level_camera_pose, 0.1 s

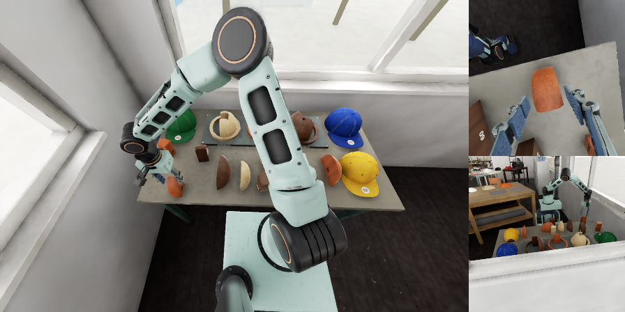R -269 615 267, 0 100 0, -100 0 1, 65. Base. Camera 731, 0 85 53, 100 0 0
R433654317500600500400500501065 B500500500

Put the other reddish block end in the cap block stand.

R433662317500600500400500501065
